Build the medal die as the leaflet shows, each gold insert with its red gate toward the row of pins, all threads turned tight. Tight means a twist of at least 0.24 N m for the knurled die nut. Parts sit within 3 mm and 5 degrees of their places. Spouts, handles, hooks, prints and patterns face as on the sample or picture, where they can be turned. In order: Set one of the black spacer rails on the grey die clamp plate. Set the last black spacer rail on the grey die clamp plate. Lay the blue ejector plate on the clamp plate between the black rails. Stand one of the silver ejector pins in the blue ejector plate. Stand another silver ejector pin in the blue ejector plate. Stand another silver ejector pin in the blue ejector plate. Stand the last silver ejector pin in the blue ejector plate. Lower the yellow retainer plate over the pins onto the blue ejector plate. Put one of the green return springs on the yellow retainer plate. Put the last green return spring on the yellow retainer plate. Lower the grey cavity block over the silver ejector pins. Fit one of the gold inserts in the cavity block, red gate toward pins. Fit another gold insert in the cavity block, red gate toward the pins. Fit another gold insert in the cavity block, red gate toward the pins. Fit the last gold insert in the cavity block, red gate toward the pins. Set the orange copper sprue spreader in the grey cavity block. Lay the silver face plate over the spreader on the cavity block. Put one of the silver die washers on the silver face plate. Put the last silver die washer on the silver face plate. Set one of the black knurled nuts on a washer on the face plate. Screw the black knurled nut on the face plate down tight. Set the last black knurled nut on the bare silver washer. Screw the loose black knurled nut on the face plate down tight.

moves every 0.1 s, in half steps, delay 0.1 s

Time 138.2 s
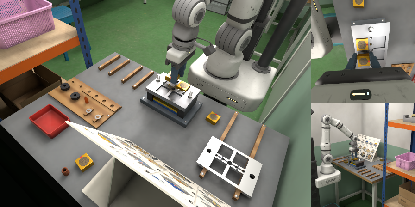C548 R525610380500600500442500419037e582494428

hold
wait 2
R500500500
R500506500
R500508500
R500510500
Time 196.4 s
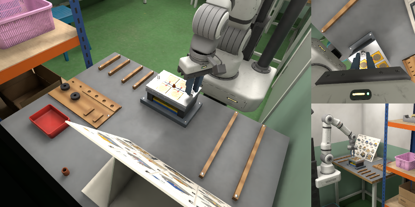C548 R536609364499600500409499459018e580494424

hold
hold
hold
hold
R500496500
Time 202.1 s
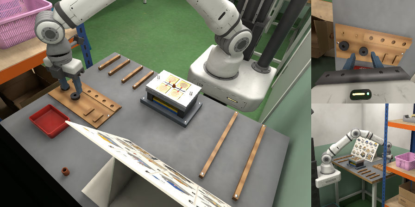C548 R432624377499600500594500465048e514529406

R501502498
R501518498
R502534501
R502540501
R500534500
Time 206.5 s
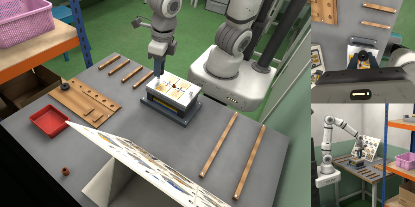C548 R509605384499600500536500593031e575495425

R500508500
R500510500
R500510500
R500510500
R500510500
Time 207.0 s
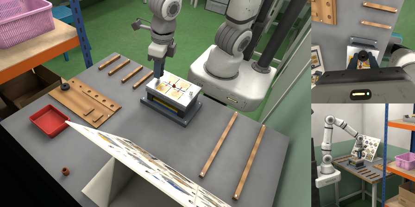C548 R509607383499600500536500593031e574495424

R500510500
R502508501
R500504500
hold
hold
hold
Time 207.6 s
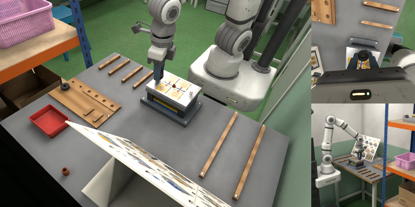C548 R509609383499600500536500593031e573495423

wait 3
R502498501500542500500
R502500501500586500500
R500500500500604500500
R500500500500606500500
R500500500500606500500
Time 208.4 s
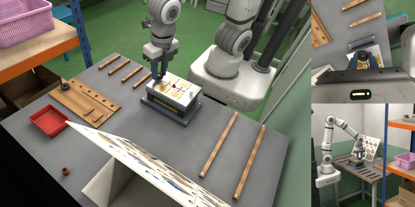C548 R509609383499600500583501556031e573495423

R500500500500606500500
R500500500500606500500
R500500500500606500500
R500500500500604500500
R500500500500604500500
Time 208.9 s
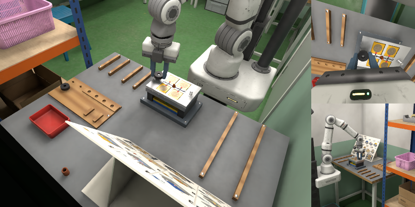C548 R509609383499600500592500462031e573495423

R500500500500606500500
R500500500500606500500
R500498500500606500500
R500498500500606500500
R500500500500606500500
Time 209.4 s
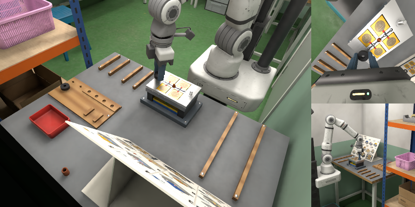C548 R509609383499600500519500402031e573495424

R500500500500604500500
R500500500500604500500
R499500502500606500500
R499500502500606500500
R499500502500606500500
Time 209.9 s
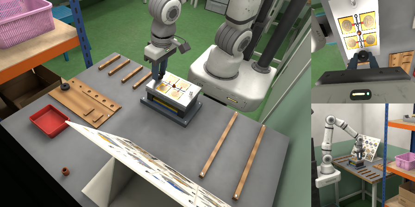C548 R509610383499600499428499430031e573495423

R499500502500604500500
R499500502500604500500
R499500502500606500500
R499500502500606500500
R499500502500606500500
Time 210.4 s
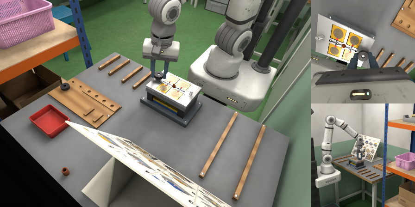C548 R509610383499600500402499521031e573495423

R499500502500592500510
R499500502500516500500
R499500502500434500500
R499500502500394500500
R500500500500388500500
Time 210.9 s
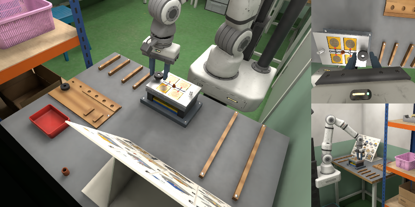C548 R509610384499600500406499535041e573495423

R502498499500388500500
R502498501500388500500
R500500500500388500500
R498500499500388500500
R500500500500388500500
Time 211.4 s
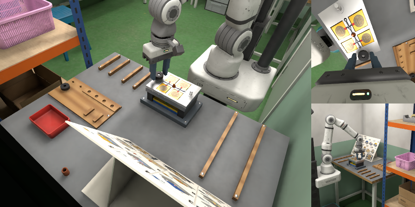C548 R509610383499600500424499436041e573495424

R500500500500390500500
R500500500500390500500
R500500500500388500500
R500500500500388500500
R500500500500388500500
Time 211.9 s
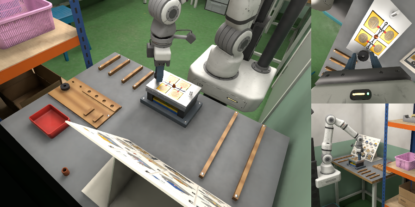C548 R509610383499600499517499402041e573495424

R500500500500388500500
R500498500500388500500
R500498500500388500500
R500500500500390500500
R500500500499390502500
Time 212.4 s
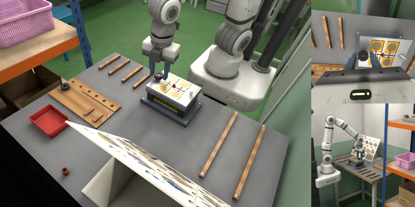C548 R509610383500600499594500466041e573495423

R500500500499388502500
R500500500500388500500
R500500500500388500500
R500500500500388500500
R502500501500388500500
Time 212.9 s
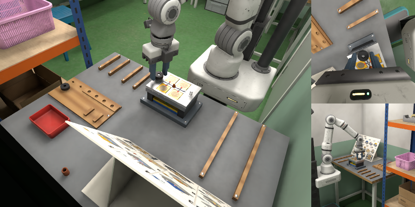C548 R509610383500600499577501564041e573495423

R500500500500390500500
R500500500499390502500
R500498500499388502500
R500498500500396500500
R500500500500436500500
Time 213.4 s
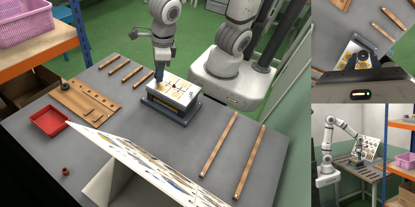C548 R509609383499600500483500599041e573495424

R499500502500476500500
hold
hold
R501500498500544500460
R501500498500588500500
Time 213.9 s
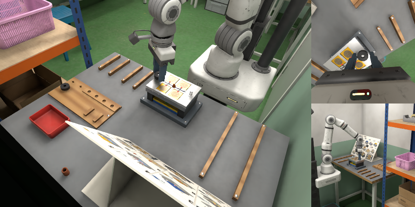C548 R509610384499600500468500595041e573495424

R500500500500604500500
R499500502500604500500
R499500502500604500500
R499500502500604500500
R499500502500604500500
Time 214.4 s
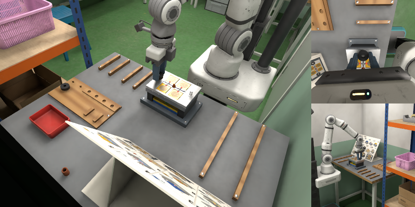C548 R509610383499600500560501580033e573495423

R499500502500606500500
R499500502500606500500
R499500502500604500500
R499500502500604500500
R499500502500604500500
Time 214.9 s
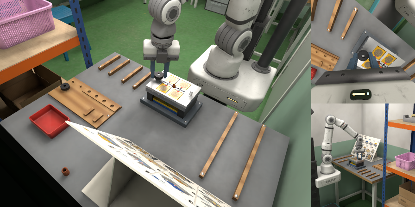C548 R509610383499600499600501495033e573495423

R499500502500604500500
R499500502500604500500
R501500502500604500500
R501500502500604500500
R501500502500604500500
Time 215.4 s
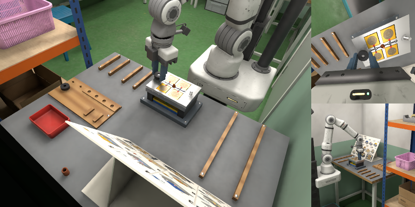C548 R509610383499600500552500414033e573495423

R502500501501606498500
R502500501501606498500
R502500501500604500500
R502500501500604500500
R502500501500604500500
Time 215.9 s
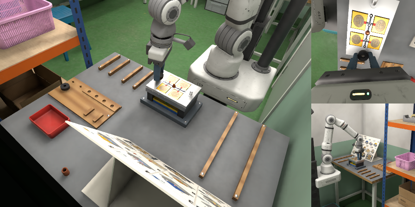C548 R509610383499600500458500409033e573495423

R502500501500604500500
R500500500500604500500
R500500500500604500500
R500500500500604500500
R500500500500606500500
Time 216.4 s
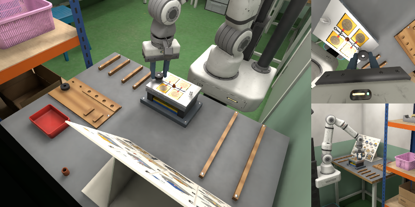C548 R509610383499600500401499484033e573495423

R500500500500606500500
R500500500500604500500
R500500500500588500510
R500500500500514500508
R500500500500434500500
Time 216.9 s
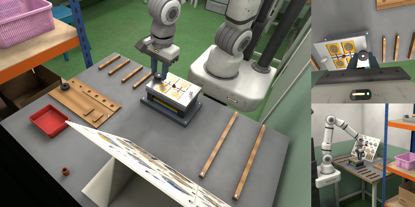C548 R509610383500600500423500564033e573495423

R500500500500396500500
R500500500500390500500
R500500500500388500500
R500500500500388500500
R500500500498388499500
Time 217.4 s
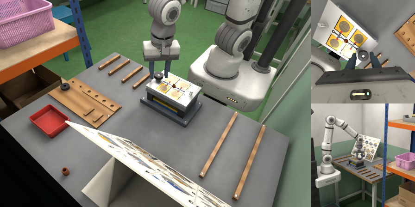C548 R509610383499600500404499474041e573495423

R500500500498388499500
R500498500500388500500
R500498500500390500500
R500500500500390500500
R500500500500388500500
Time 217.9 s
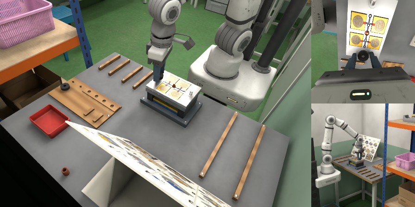C548 R509610383500600499474499403041e573495423

R500500500500388500500
R500500500500388500500
R500500500500388500500
R500500500500388500500
R500500500500390500500
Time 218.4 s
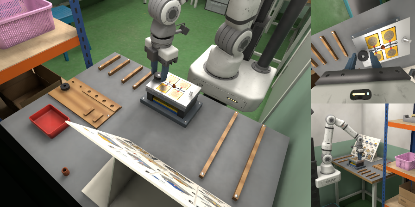C548 R509610383500600500571500430041e573495423

R500500500499390502500
R500500500499388502500
R500498500500388500500
R500498500500388500500
R500500500500388500500
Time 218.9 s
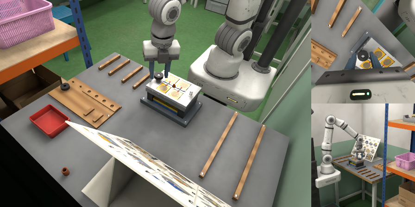C548 R509610383499600499597501526041e573495423

R499500502500388500500
R500500500500390500500
R500500500500390500500
R500500500500388500500
R500500500500388500500
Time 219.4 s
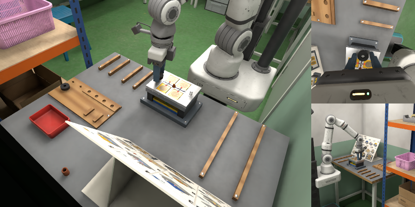C548 R509610383500600500526500597041e573495423

R500500500499396502500
R500500500499434502500
hold
hold
hold
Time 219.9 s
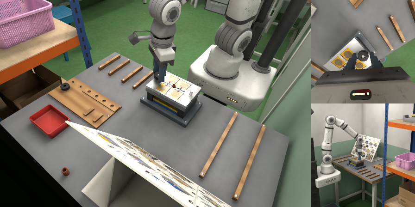C548 R509610383499600500466500594041e573495423

R500498500500546500460
R500498500500592500500
R500500500500610500500
R500500500500612500500
R500500500500612500500
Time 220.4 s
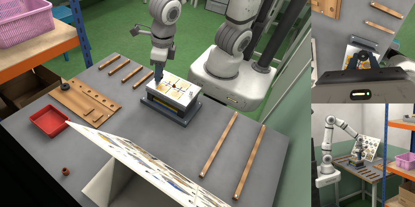C548 R509610383499600500530500595033e573495423

R500500500498612499500
R500500500498612499500
R500500500500612500500
R500500500500610500500
R500500500500610500500
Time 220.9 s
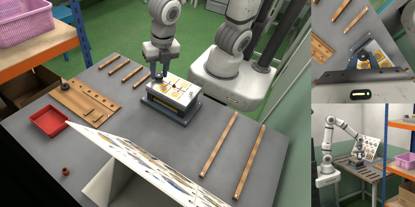C548 R509610383499600500598501522033e573495423

R500500500500612500500
R500500500500612500500
R500500500500612500500
R500500500500612500500
R500500500500612500500
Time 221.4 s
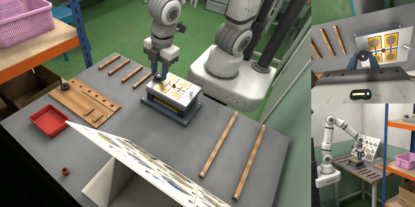C548 R509610383499600500568500426033e573495423

R500500500500610500500
R500500500500610500500
R500500500500612500500
R500500500500612500500
R500500500500612500500
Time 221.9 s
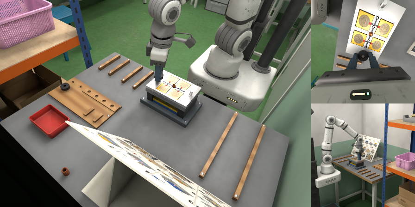C548 R509610383499600500471500404033e573495423

R500500500500612500500
R500500500500612500500
R500500500500612500500
R500500500500612500500
R500500500500610500500
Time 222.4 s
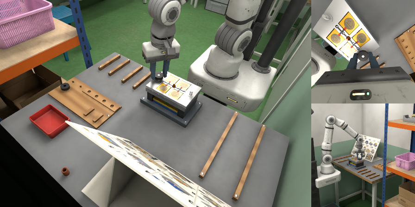C548 R509610383499600500403499478033e572495423

R500500500500610500500
R500500500500612500500
R500500500500596500510
R500500500500518500508
R500500500500436500500
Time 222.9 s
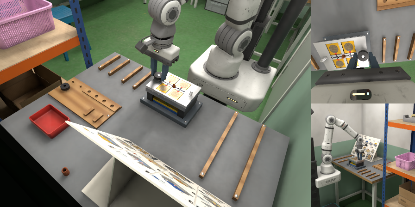C548 R509610383499600500422500563033e572495423

R500500500500396500500
R500500500500388500500
R500500500500388500500
R500500500500390500500
R500500500500390500500
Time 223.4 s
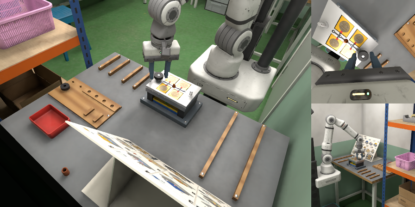C548 R509610383499600500404499473041e572495423

R500500500500388500500
R499500502500388500500
R499500502500388500500
R500498500500388500500
R502498501500388500500
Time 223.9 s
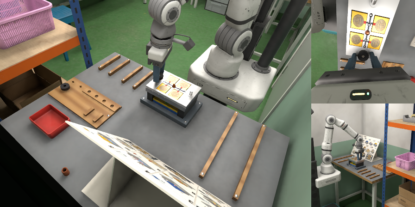C548 R509610384499600500475499403041e573495423

R502500501500390500500
R500500500500390500500
R500500500500388500500
R500500500500388500500
R500500500500388500500
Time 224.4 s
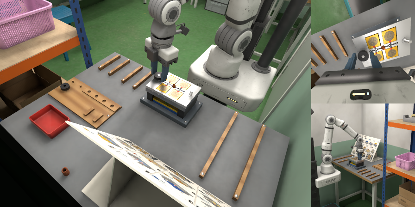C548 R509610384499600499572500430041e573495423

R500500500502388501500
R500500500502388501500
R500500500500390500500
R500500500500390500500
R500500500500388500500
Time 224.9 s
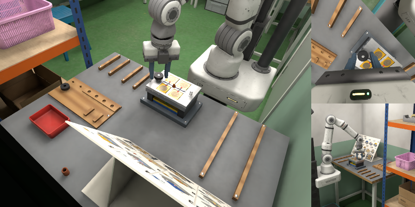C548 R509610383499600500596501527041e572495423

R500498500500388500500
R500498500500388500500
R500500500500388500500
R500500500500388500500
R500500500500390500500
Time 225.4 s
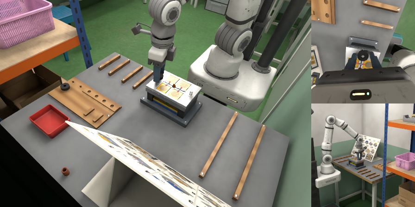C548 R509610383499600500525500597041e573495423

R500500500500398500500
R500500500500434500500
hold
hold
hold
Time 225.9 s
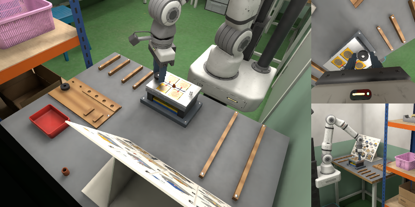C548 R509610383499600500465500594041e573495423

R500500500500546500460
R500500500500592500500
R500500500500610500500
R500500500500612500500
R499500502500612500500
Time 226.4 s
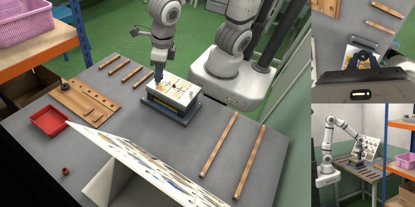C548 R509610383499600500529500596033e572495423

R499500502500612500500
R499500502500612500500
R499500502500612500500
R499500502500612500500
R499500502500612500500
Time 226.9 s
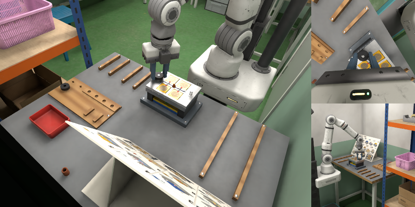C548 R509610383500600500597501522033e572495423

R499500502500612500500
R499500502500610500500
R499500502500610500500
R501500502500612500500
R501500502500612500500
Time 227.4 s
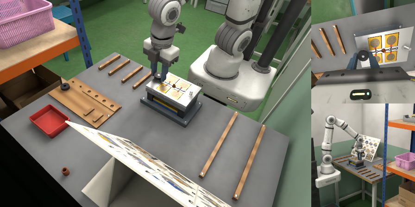C548 R509610383499600499568500427033e572495423

R501500502500612500500
R502500501501612498500
R502500501501612498500
R502500501500612500500
R502500501500610500500
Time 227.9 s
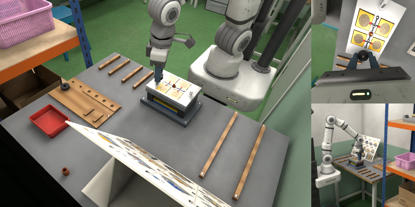C548 R509611383499600500471499404033e572495423

R502500501500610500500
R502500501500612500500
R500500500500612500500
R500500500500612500500
R500500500500612500500
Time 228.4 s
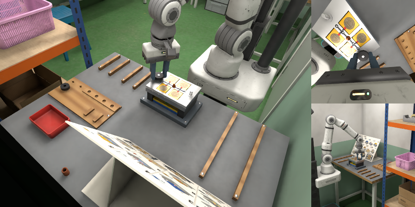C548 R509611383499600500403499477033e572495423

R500500500500612500500
R500500500498612499500
R500500500498596499510
R500500500500518500508
R500500500500436500500
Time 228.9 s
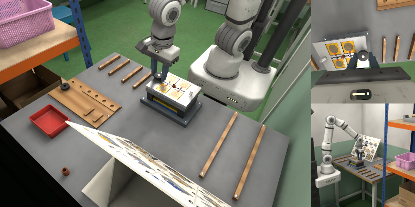C548 R509611383499600499423500563036e572495423

R500498500500398500500
R500498500500390500500
R500500500500390500500
R500500500500390500500
R500500500500390500500
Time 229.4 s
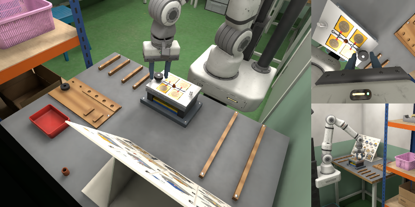C548 R509611383499600499403499474041e572495423

R500500500500388500500
R500500500500388500500
R500500500500390500500
R500500500500390500500
R500500500500390500500
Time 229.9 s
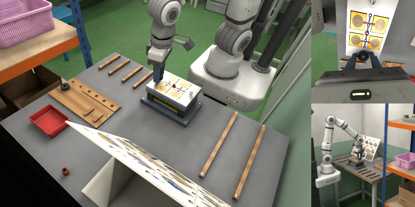C548 R509611383499600499474499404041e572495423

R500500500500390500500
R500500500500390500500
R500498500500390500500
R500498500500390500500
R500500500500390500500
